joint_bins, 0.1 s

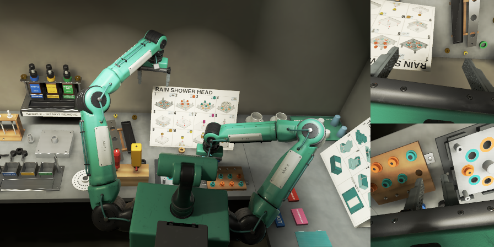R joints 138 31 -119 128 -57 68 -101, 401 -106 101, 0 0 -100, 0 100 0, 29. L joints 140 16 -127 60 139 -101 33, 643 163 351, 0 0 -100, 0 100 0, 110. Torso joints 476. Base. Camera -611 53 1306, 73 -3 -69, 5 -99 9

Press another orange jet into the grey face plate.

131 140 122 136 123 130 125 68 128 128 128 128 128 128 128 255 128 128 128 128
